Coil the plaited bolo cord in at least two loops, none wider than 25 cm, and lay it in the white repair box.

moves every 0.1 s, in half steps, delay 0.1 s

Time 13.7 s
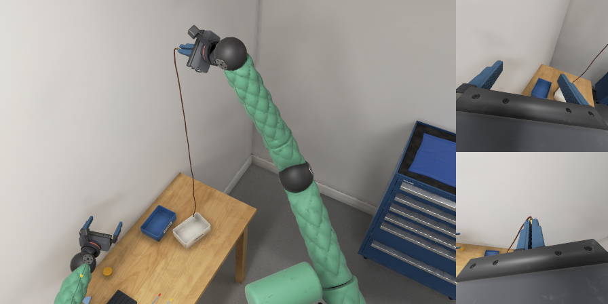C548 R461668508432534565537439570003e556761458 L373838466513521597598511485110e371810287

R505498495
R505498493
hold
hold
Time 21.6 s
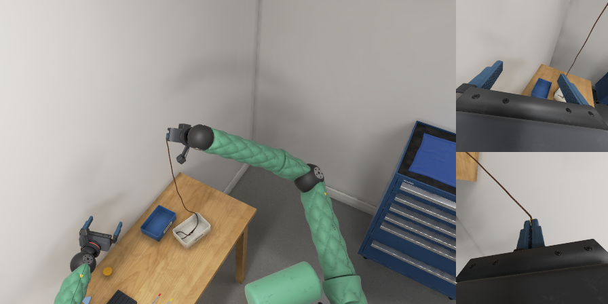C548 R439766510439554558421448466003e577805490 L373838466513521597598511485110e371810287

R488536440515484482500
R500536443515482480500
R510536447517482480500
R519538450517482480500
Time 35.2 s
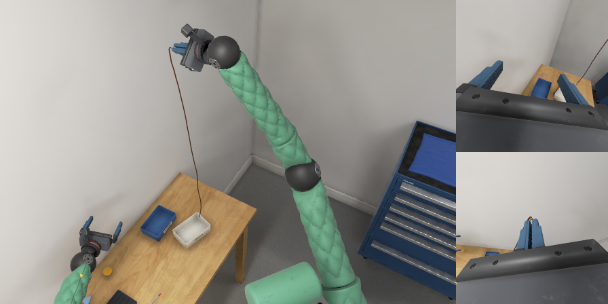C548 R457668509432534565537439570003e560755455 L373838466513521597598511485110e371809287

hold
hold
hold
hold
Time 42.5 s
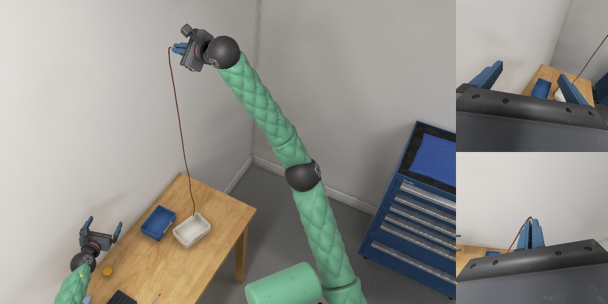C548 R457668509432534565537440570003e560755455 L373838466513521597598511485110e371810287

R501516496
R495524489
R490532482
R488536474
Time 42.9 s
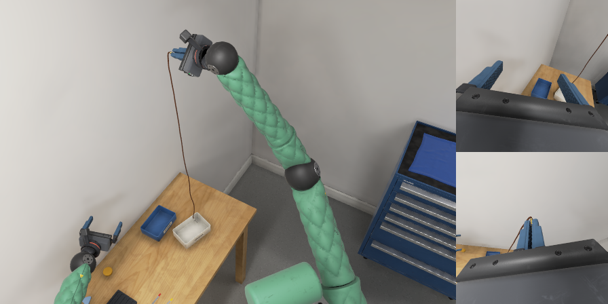C548 R455673507432534565537439570003e561758458 L373838466513521597598511485110e371810287

R488536470
R493538467502498498500
R500538472503496496500
R507536481505496493500e507526523
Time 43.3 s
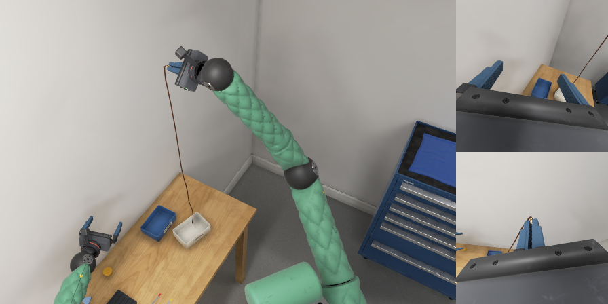C548 R452681502432534565536438570003e561765465 L373838466513521597598511485110e371810287

R513536494508494489500
R518538501515492482500
R521536507519488478500
R521536509526486471500
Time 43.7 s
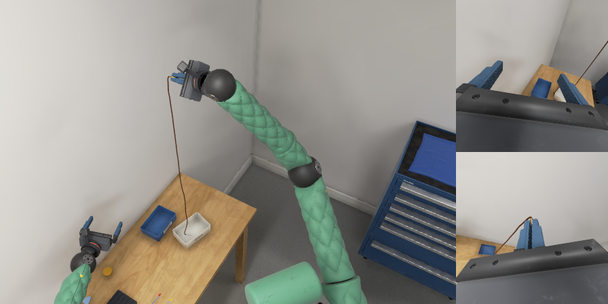C548 R455690501432535565526429565003e566771471 L373838466513521597598511485110e371809287

R521536511529484466500
R525534510534480462500
R527534512538476459500
R528532516540476457500e536514515
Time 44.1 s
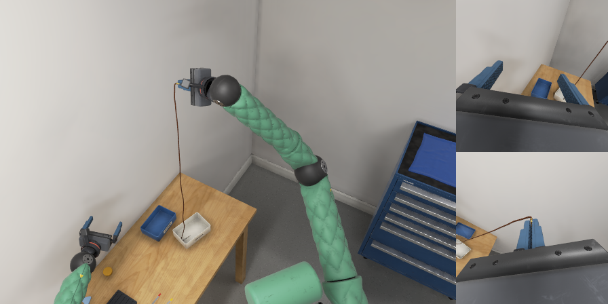C548 R459699504433537564497412548003e573775476 L373838466513521597598511485110e371810287

R528532518543474456500
R527532522543474456500
R523536525543474454500
R516536529541474455500
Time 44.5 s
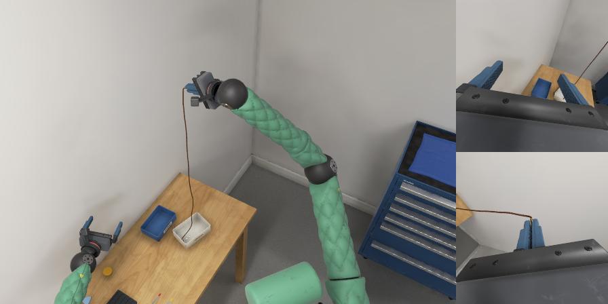C548 R464706509434539564460409514003e583779479 L373838466513521597598512485110e371810287

R510534530541474455500
R504534529538476457500
R494534525536476461500
R485534522531478464500
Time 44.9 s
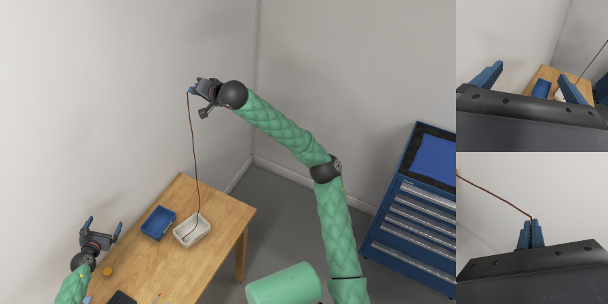C548 R465715516435542564433428480003e588781482 L373838466513521597598511485110e371810287

R479534517527482469500e488506502
R470536510521486477500e482506501
R463536503515490482500
R456538494510492485500
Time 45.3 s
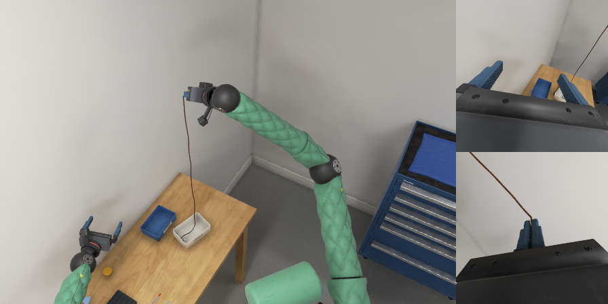C548 R459723520436544563424449459003e588783483 L373838466513521597598511485110e371810287

R453534487505494491500
R451536477503496494500
R454536469501500496500
R457536460498500498500
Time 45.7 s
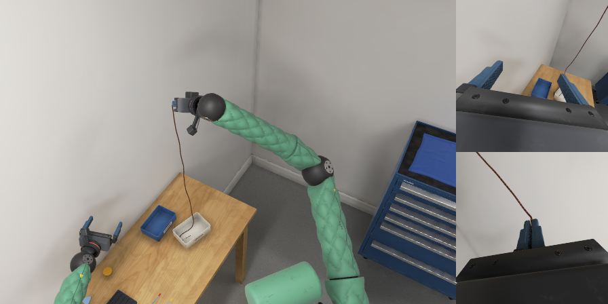C548 R448732518437546563422456454003e582785483 L373838466513521597598511485110e371810287

R462536454498500498500
R469536451498500498500e470506498
R473538448498500498500
R483536449496498497500
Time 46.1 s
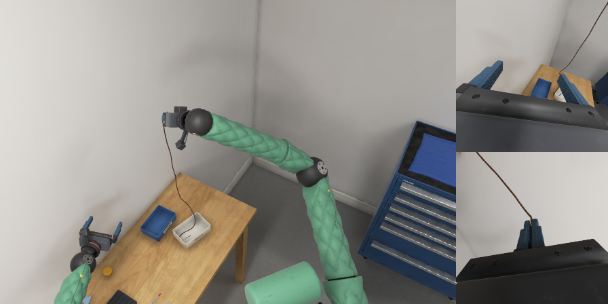C548 R439740508438548562421457455003e576786483 L373838466513521597598511485110e371810287

R491538450
R501536454498500498500
R508536457498500498500
R518536460496500497500
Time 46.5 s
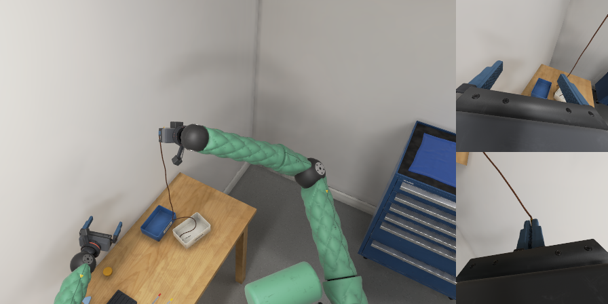C548 R437749498439550561421458455003e575789484 L373838466513521597598511485110e371810287

R523538465496500497500e509516509
R530538472499500496500
R535538479499498496500
R542538486499498496500
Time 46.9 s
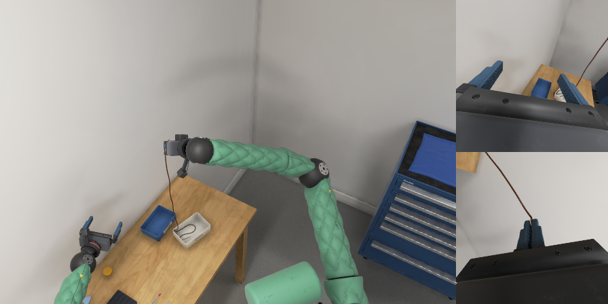C548 R442758492440552561420459456003e579792486 L373838466513521597598511485110e371810287

R545538494501496494500
R548536503503494490500
R549536509506492489500
R550536515510490485500
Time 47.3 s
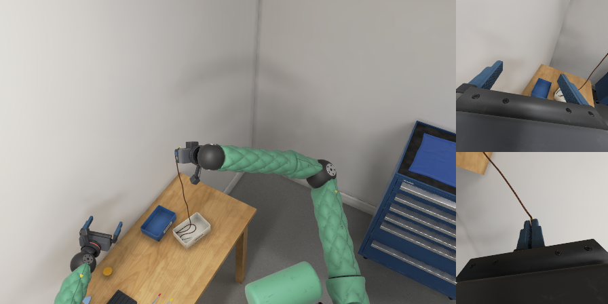C548 R451767492441554559420464453003e588798490 L373838466513521597598511485110e371810287

R548538521515486480500
R543536524520482477500e546516506
R538536528520478475500e542516506
R532536529522476473500e536516505
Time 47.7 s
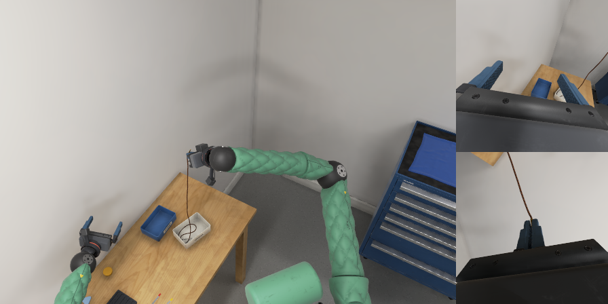C548 R460776497442556559422483440003e599803492 L373838466513521597598511485110e371810287

R526532530522478473500e530512504
R521528525519482478500
R514518516514484484500
R509510507510490489500
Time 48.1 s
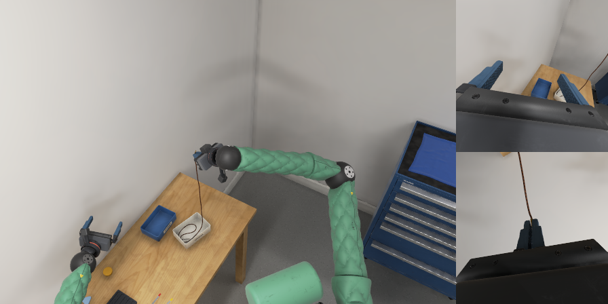C548 R465783503443558559431506427003e608805492 L373838466513521597598511485110e371810287

R506502503505496495500
R504498499
R504496499502500500500
hold
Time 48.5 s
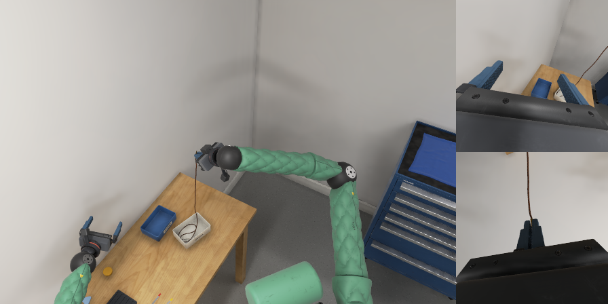C548 R466784504443558559434511425003e609805492 L373838466513521597598511485110e371810287

R503496496
hold
hold
hold
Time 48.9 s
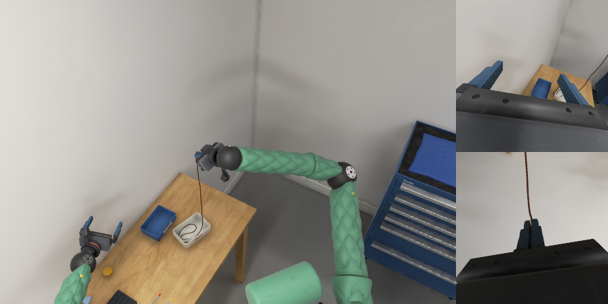C548 R466784504443558559434512426003e609805492 L373838466513521597598511485110e371810287

hold
hold
hold
hold
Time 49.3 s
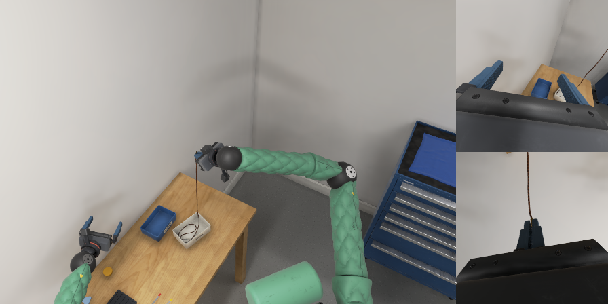C548 R466784504443558559434512426003e609805492 L373838466513521597598511485110e371810287

hold
hold
hold
hold
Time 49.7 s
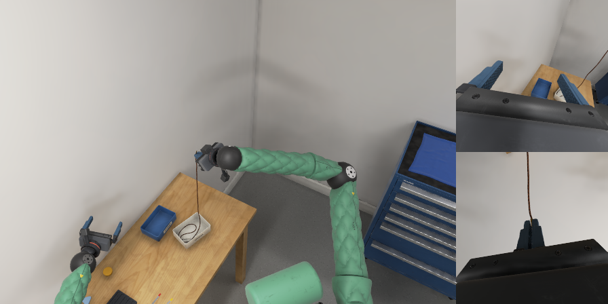C548 R466784504443558559434512426003e609805492 L373838466513521597598511485110e371810287

hold
hold
hold
hold
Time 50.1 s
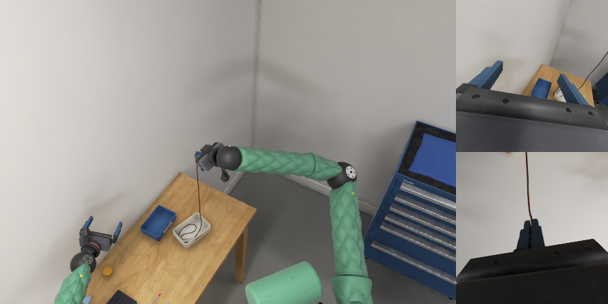C548 R466784504443558559434512426003e609805492 L373838466513521597598511485110e371810287

hold
hold
hold
hold
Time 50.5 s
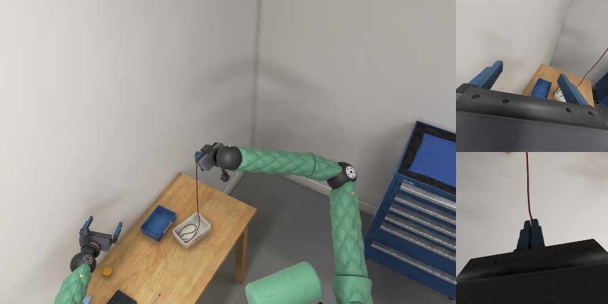C548 R466784504443558559434512426003e609805492 L373838466513521597598511485110e371810287

hold
hold
hold
hold
R505500497502496498500
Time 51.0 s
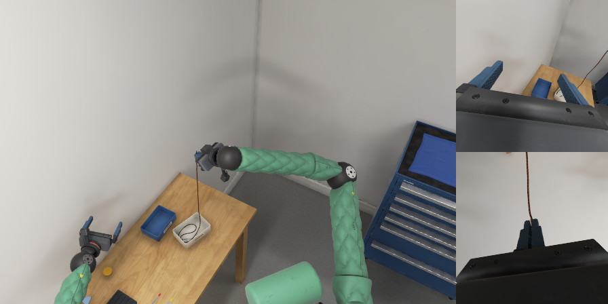C548 R466784504443558559434512426003e609805492 L373838466513521597598511485110e371810287

R507502497505492495500
R508510497510486487500
R507518497517480482500
R499530494524468475500
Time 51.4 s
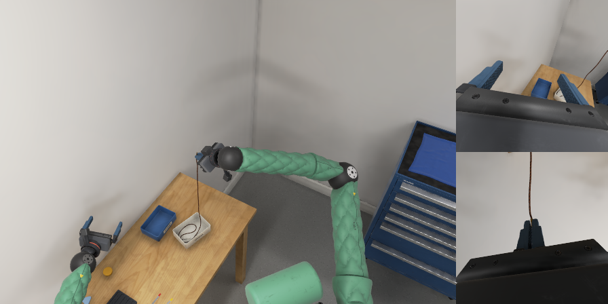C548 R466786504443558558441520421003e611806493 L373838466513521597598511485110e371810287

R489540492529458470500
R481544493531454470500
R475546494531450470500
R476546499533448470500e495520505
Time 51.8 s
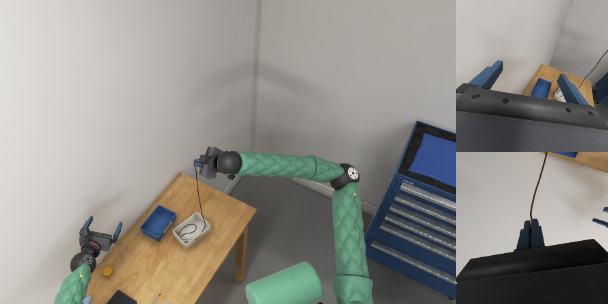C548 R463795503438559551475547416003e613808493 L373838466513521597598511485110e371810287

R485546506532448472500e501524506
R498546514534448475500e513534508
R509544520534448477500e519536507
R511546524536448477500e519536507
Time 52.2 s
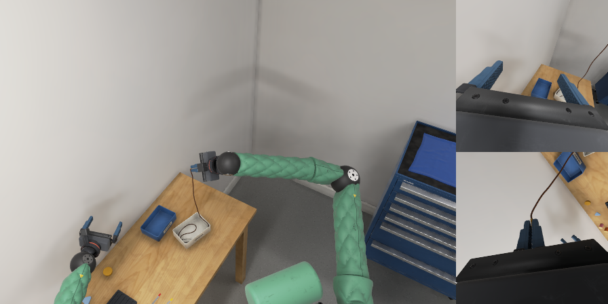C548 R460806506433561541519568429003e615813494 L373838466513521597598511485110e371810287

R507546521535448479500
R500548516537450479500
R496548514537452479500
R490544511535456481500
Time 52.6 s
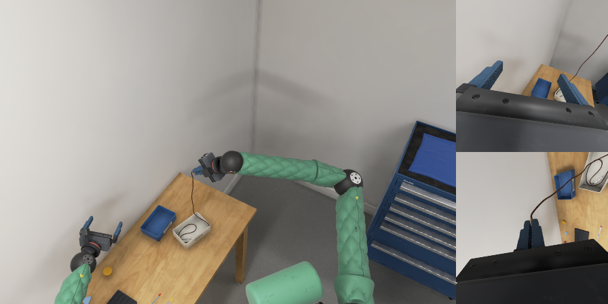C548 R460817511429563531552577463003e619820495 L373838466513521597598511485110e371810287

R487546506533460484500
R482548501530462486500
R478546497528466488500
R475544490526470490500e475514505
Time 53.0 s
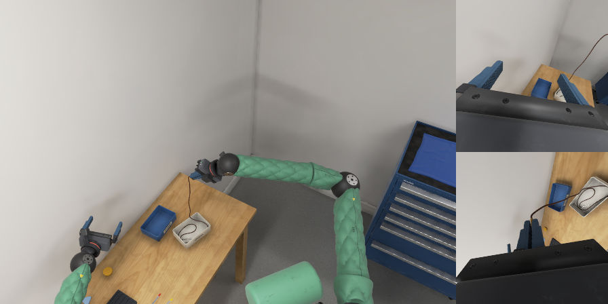C548 R457828512429565525567574500003e618825496 L373838466513521597598511485110e371810287

R474546484524470489500e473512504
R475544478523472491500e469522506
R475546476521472491500e469524506
R475546474521472491500
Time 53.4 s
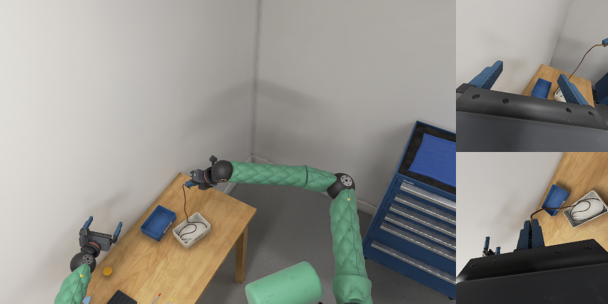C548 R450839509428567521570566527003e614828497 L373838466513521597598511485110e371810287

R478544471521472491500
R484544467521472493500
R489544466521472493500
R497544465519472493500
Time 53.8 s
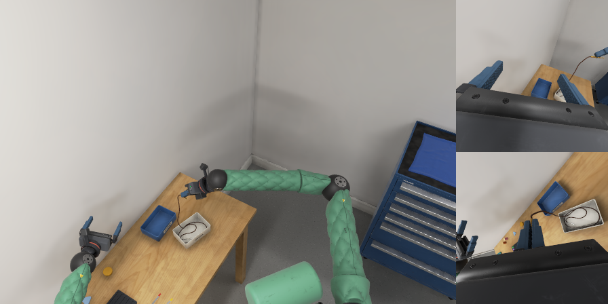C548 R446849503429568517565555552003e610832498 L373838466513521597598511485110e371810287

R503544466519472493500
R512544471519472493500
R521546477519472495500e508520501
R532546486519472495500e524518499
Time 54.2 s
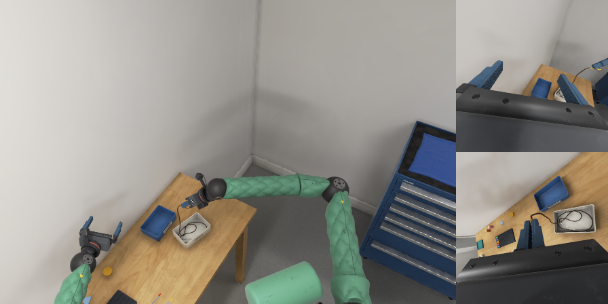C548 R446860497430570512555542572003e610836498 L373838466513521597598511485110e371810287

R541546496517474494500
R548546505515478494500
R550540515513482496500
R551544521509486495500
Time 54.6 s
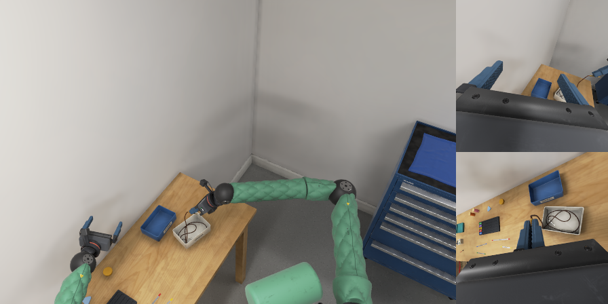C548 R455870497431572508542530586003e618840498 L373838466513521597598512485110e372810287

R552546530505492495500
R553544536503494492500
R555544542501496490500
R550544547499498490500e523512495
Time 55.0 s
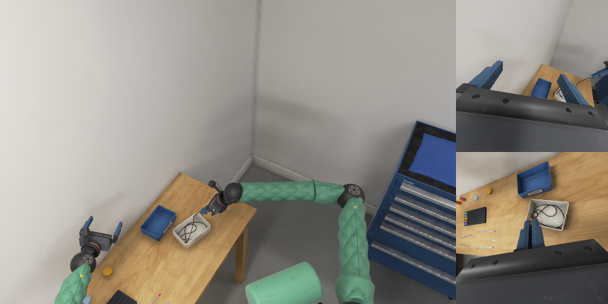C548 R466881504434575506537525589003e628846496 L373838466513521597598511485110e371811287

R543544551500500488500
R534542557500500486500
R522542558500500486500
R505542553500500486500
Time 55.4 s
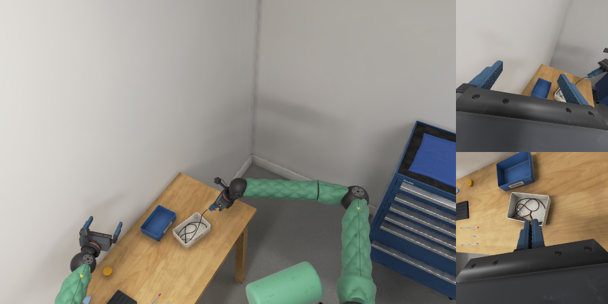C548 R474891516441580505539523589003e632848495 L373838466513521597598511485110e371810287

R488542545500502486500
R466542527500502486500
R447542505500500486500e415500512
R432544478500500486500e399496512
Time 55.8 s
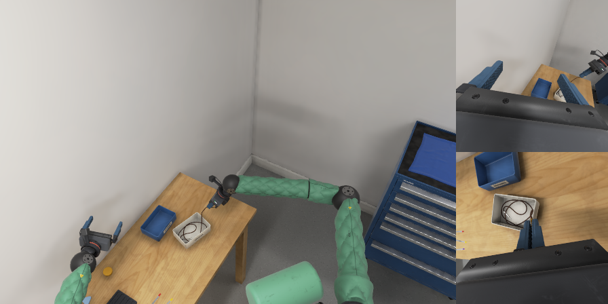C548 R470901525450586505541519589003e624849497 L373838466513521597598511485110e371810287

R423544457500500486500
R428550437498500486500
R437546430498500486500
R457552431500500488500
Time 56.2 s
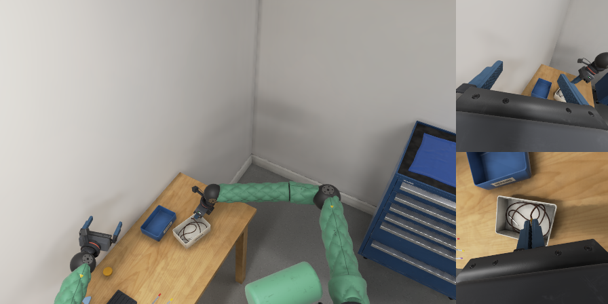C548 R455910517458591504543516589003e604849499 L373838466513521597598511485110e371810287

R474554440499500490500e444514496
R493554461499500492500
R506548483501500494500 L504496499
R514542498
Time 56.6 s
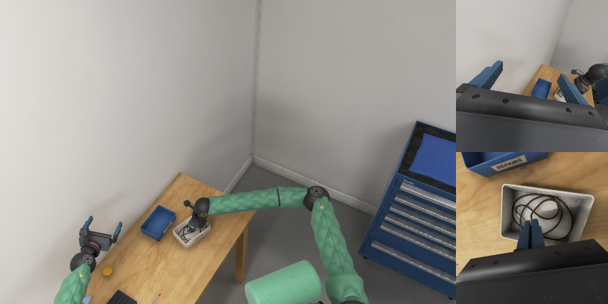C548 R449924505467594503544513589003e593851498 L373838466513521597598512485110e371809287

R515526508
R513516508
R508506503
R504498501500500498500 L501496496
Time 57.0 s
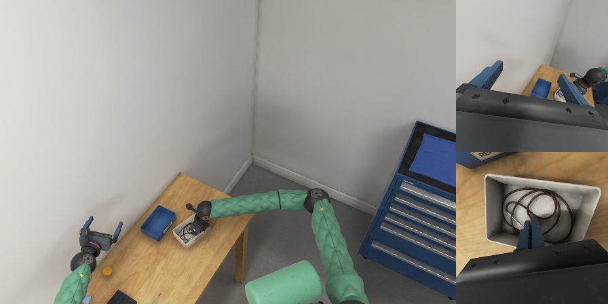C548 R451930506467594503544512589003e594855498 L373838466513521597598512485110e371809287

hold
hold
hold
hold
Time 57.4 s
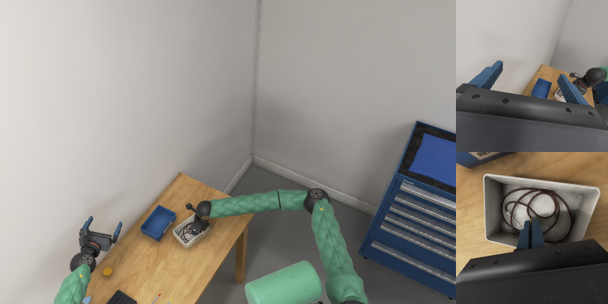C548 R451930506468595503544512589003e594855498 L373838466513521597598511485110e371809287

R502498498
hold
hold
hold
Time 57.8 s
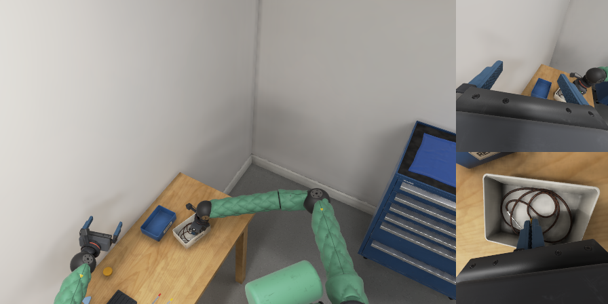C548 R451930506468595503544512589003e594855498 L373838466513521597598511485110e371809287

R502498498
hold
hold
hold
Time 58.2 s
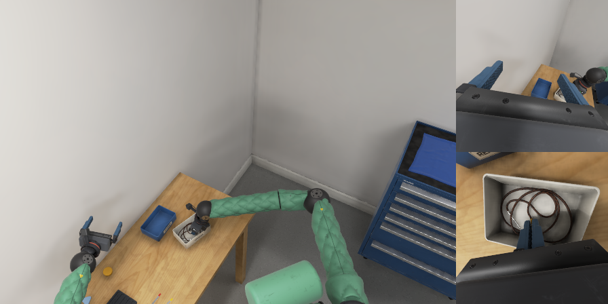C548 R451930506468595503544512589003e594855498 L373838466513521597598511485110e371809287

hold
hold
hold
hold
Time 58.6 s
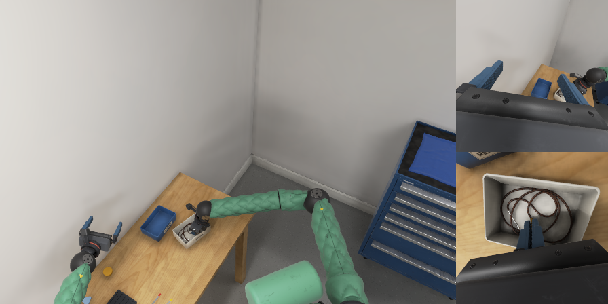C548 R451930506468595503544512589003e594855498 L373838466513521597598511485110e371809287

hold
R502498498500500500513
hold
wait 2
R500492498
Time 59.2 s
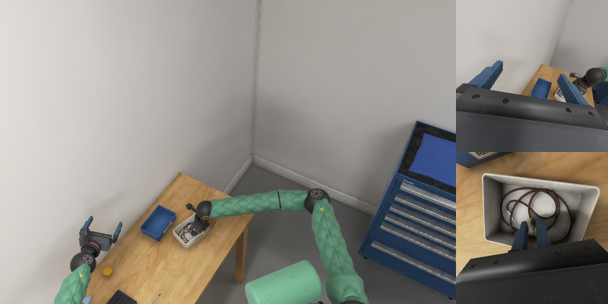C548 R452930506468595503544512589016e594855498 L373838466513521597598511485110e371809287

R502480498
R504462499
R507440497
R511422495500500502540
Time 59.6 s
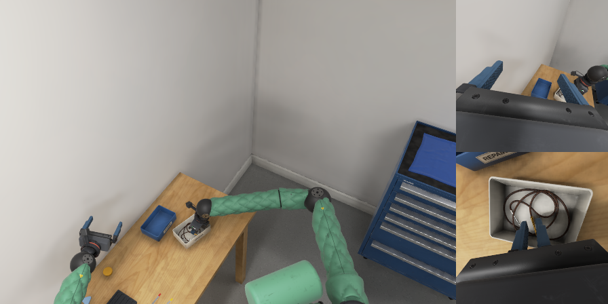C548 R452925506468595503544512589016e594854498 L373838466513521597598511485110e371809287

R514410498501500510540e528470502
R519408497501500520540e544474502
R523420497502500527540e561494499 L504496499
R523432497504500531540
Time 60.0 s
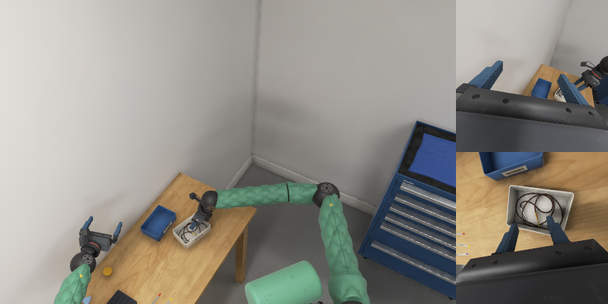C548 R455907506458591504543516589067e602846499 L373839466513521597598511485110e371809287

R523436497503500535533
R525446493503500535500
R529444494502500531500 L500496498
R535446495502500527500
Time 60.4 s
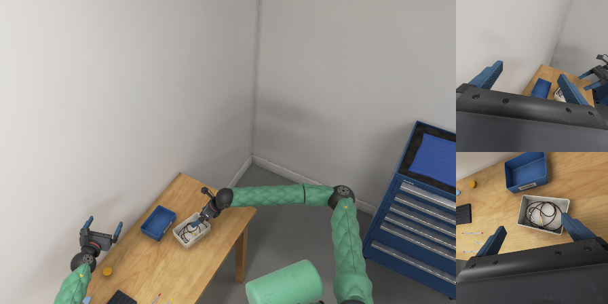C548 R460893505438578507538523589110e619850498 L373838466513521597598512485110e371809287

R533458495502500516500
R527470496501500508500
R513484496
hold
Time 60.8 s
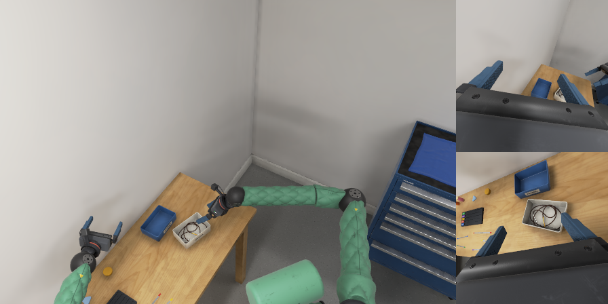C548 R466886505430571507536526590110e630852496 L373838466513521597598512485110e370809287

R502498498
hold
hold
R502496498
